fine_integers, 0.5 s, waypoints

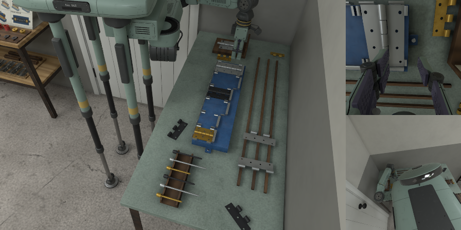R 551 193 102, -1 -5 -100, 15 99 -5, 46. Base. Camera 412 -936 869, -10 66 -75, 99 15 0
55093,19260,10223,-2422,-31284,854,4600,0,0,0

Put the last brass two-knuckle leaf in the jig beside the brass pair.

70827,31506,10658,-2548,-31238,1017,4599,2,1,0
